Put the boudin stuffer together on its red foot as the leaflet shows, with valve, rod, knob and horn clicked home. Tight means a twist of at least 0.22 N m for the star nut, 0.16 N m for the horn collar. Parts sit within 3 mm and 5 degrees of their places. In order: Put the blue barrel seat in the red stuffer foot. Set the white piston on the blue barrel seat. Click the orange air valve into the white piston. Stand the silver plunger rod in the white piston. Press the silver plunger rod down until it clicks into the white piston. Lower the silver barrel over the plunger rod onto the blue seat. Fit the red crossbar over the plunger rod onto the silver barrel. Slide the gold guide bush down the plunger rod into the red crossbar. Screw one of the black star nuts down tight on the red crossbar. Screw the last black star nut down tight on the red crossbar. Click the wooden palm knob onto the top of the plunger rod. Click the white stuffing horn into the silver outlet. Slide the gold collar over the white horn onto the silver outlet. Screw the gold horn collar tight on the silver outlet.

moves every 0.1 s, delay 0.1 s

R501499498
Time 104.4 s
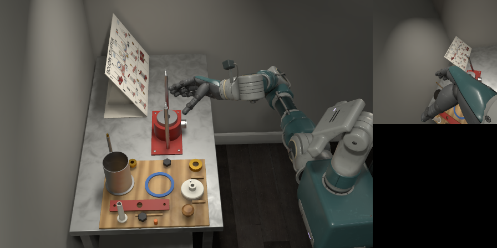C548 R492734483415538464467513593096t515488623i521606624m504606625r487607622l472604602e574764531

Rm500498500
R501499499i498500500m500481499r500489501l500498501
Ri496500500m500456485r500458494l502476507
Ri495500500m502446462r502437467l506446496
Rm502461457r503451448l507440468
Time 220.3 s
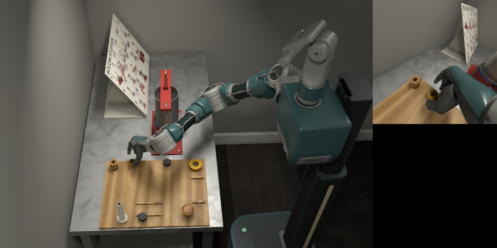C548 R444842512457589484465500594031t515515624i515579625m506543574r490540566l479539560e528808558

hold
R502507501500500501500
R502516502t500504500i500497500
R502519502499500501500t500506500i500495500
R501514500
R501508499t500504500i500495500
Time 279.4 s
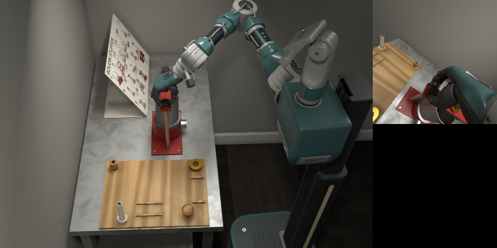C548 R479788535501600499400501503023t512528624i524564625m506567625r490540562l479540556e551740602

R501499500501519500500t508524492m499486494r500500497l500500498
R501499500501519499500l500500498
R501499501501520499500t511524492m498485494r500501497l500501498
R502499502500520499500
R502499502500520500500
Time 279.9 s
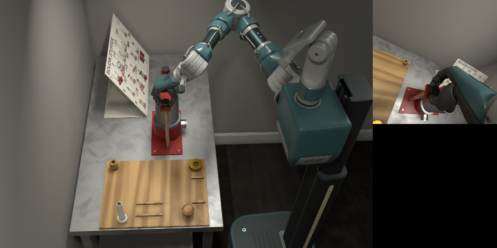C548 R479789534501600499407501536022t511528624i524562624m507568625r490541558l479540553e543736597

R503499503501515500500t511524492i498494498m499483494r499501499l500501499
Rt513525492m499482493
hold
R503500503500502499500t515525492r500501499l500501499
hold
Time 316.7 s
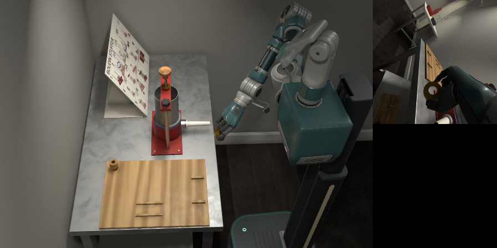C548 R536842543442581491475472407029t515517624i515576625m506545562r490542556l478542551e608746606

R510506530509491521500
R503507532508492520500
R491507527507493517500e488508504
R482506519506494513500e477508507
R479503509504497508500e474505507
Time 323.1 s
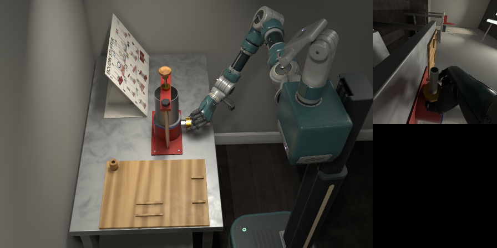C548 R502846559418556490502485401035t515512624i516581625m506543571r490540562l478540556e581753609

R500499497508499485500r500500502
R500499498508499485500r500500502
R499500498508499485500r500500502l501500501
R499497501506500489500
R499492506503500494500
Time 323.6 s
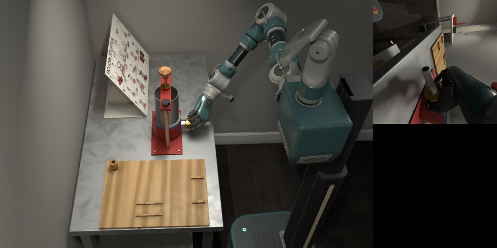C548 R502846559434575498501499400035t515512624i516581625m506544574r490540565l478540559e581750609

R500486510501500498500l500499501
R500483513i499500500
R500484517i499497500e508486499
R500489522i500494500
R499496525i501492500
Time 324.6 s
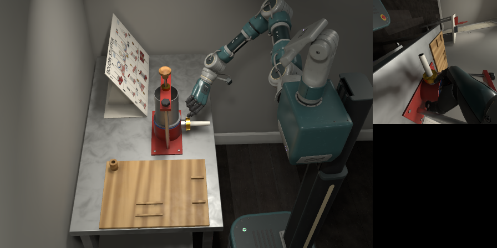C548 R501835570437577499501500400032t515512624i516575625m506544574r490540566l478539560e586741609

R503508460i499506500
R502517474
R501523490i500502500
R499525500
R500518507
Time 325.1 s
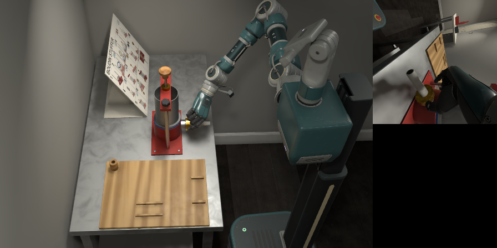C548 R502842557436577500501501400038t513509624i515581625m506544574r490540566l478539560e581748609

R499502512t503504500
R499488515t502504500
R500482515t501501500
R500484518
R500489522t500499500i500494500
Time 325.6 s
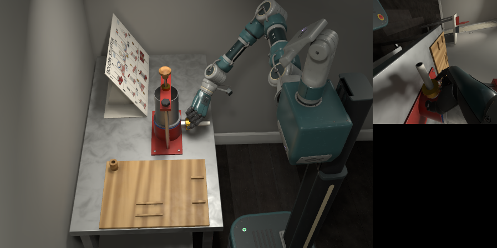C548 R501840563437577499501500400037t516513624i515586625m506544574r490540566l478539560e583744609

R499495526i500492500
R499501528i501490500
R499499517i503486500
R499491494t499500500i504484501
R500486469i501498500
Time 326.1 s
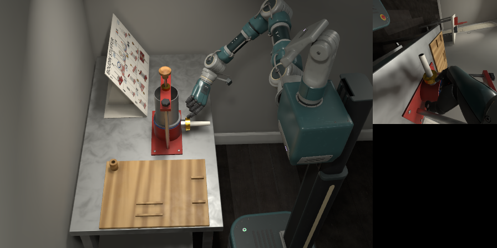C548 R501837573436577499501499400034t516512624i515578625m506544574r490540566l478539560e586742609

R503494456i500504500
R502507460
R501517475
R500523490
R500525500
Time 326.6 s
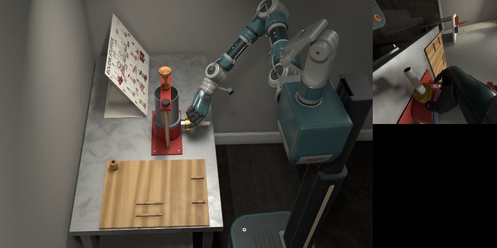C548 R502840556437577500501500400035t514512624i515581625m506544574r490540566l478539560e581746609

R501520502
R501511501t503505500
Rt503505500
Rt503506500
hold
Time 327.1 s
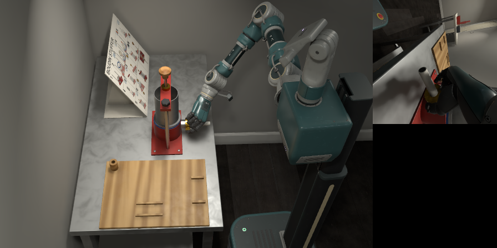C548 R501846558437577500501501400038t514509624i515581625m506544574r490540566l478539560e579749609

R500496502t503507500
R499491509
R499485514t502506500
R500482516t500501500
R500484518t499498500e514491500
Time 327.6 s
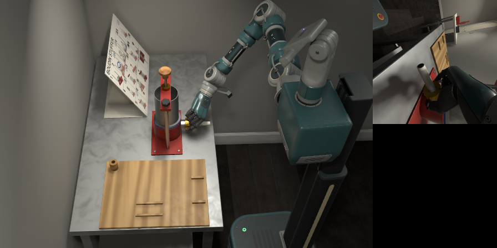C548 R501842561437577499501500400034t517516624i515585625m506544574r490540566l478539560e582746609

R499489522t498497500e512493500
R499495526i500493500
R499502528i500491501
R499499517i502487501
R499490495i504483501
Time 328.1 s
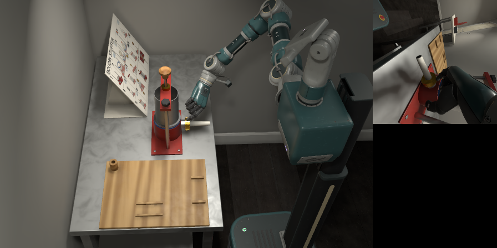C548 R501837572436577498502499400039t515513624i512589625m506544574r490540566l478539560e586743609

R499487469i502495500
R502495456i500503500
R502507460
R501517475
R501523490
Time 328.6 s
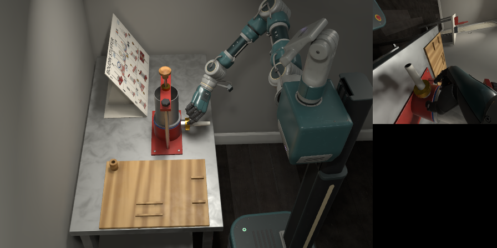C548 R501837557437577500501500400034t515513624i515580625m506544574r490540566l478539560e582745609

R500525500i500501500
R500517506
R499502511t503504501
R499488515t503504500
R500482516t501501500
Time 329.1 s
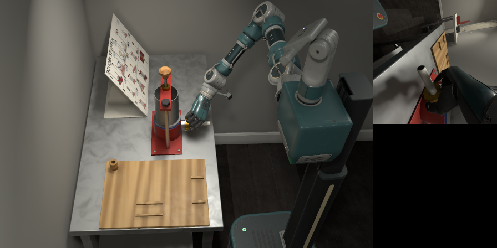C548 R501844560437577500501500400036t515512625i515582625m506544574r490540566l478539560e581747609

R500484518
R500489522i500495500
R499496526i500493500
R499501528i501490500
R499499517i503486500
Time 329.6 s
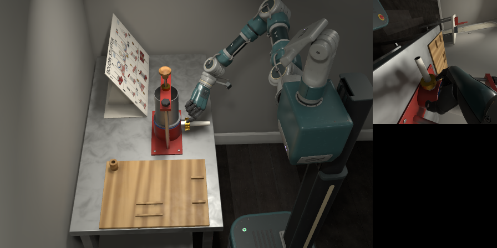C548 R501838569436577498502499400040t516513624i512591624m506544574r490540566l478539560e585743609

R499490495i504483501
R500486469i502496500
R503494456i500503500
R502508460i499505500
R501518475
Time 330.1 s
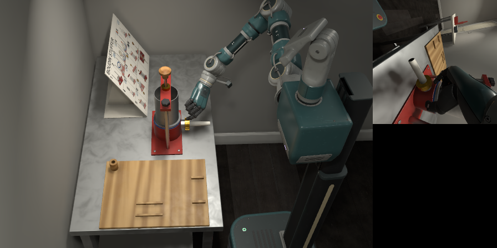C548 R501835560437577500501500400034t515513624i516579625m506544574r490540566l478539560e583743609

R501523490
R500524500
R500517506
R499502511t502504500
R499489515t501504500
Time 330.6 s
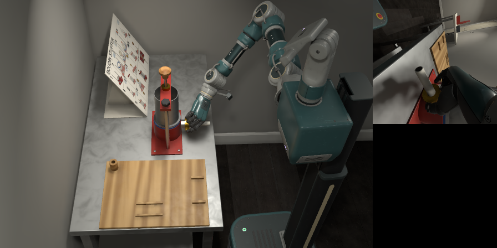C548 R501845558437577500501500400037t515511624i515581625m506544574r490540566l478539560e580749609

R500482516t500501500e514489500
R500484518e514491500
R500489522i501495500
R499496526i501493500
R499501527i502490501
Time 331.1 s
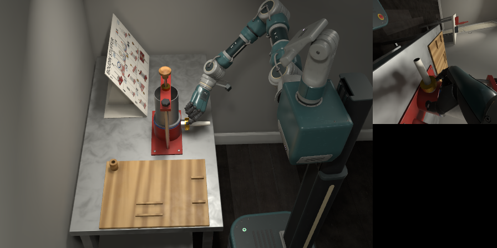C548 R500838567436577499501499400039t515512624i513589625m506544574r490540566l478539560e585744609

R499499517i503486501
R499492496i505482501
R500489473i501495500
R502495462i499503500
R502508466i499505500
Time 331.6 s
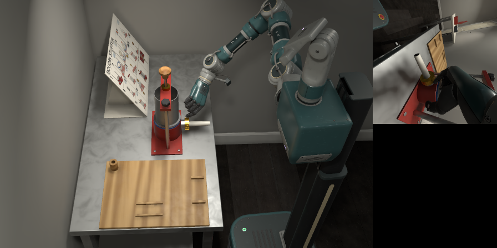C548 R500835566436577499501500400033t515512624i516577625m506544574r490540566l478539560e585743609

R501520478
R501525491
R500523498i500501500
R500515500
hold
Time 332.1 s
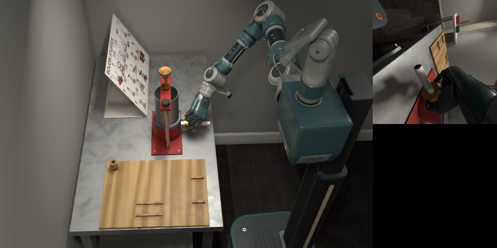C548 R500846559437577500501500400035t515512624i515581625m506544574r490540566l478539560e579750609

R501501500
Rm500500501
hold
R500496501
R500491506
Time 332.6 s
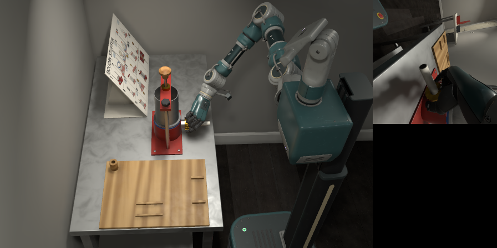C548 R501846559437577500501500400035t515512624i515581625m506544574r490540566l478539560e580750609

R500485510
R500482513
R500483517i500496500
R500489522i500494500
R499496525i501492500
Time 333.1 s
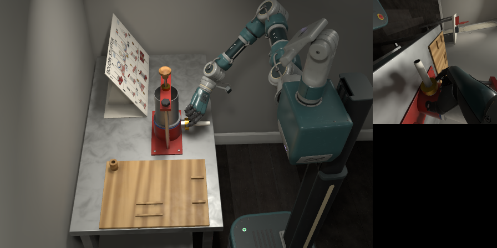C548 R500839565436577499501500400038t515512624i514588625m506544574r490540566l478539560e584744609

R499502527i502489500
R499500517i503485501
R499492496i504482501
R499488473i501496500
R502495462i500503500
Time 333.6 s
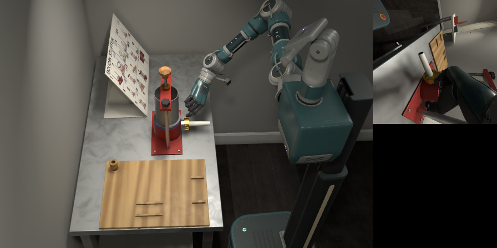C548 R500836570436577499501500400033t515512624i516576625m506544574r490540566l478539560e586742609

R502509466i499505500
R501520478
R500524490i500502500
R500522498
R501516500
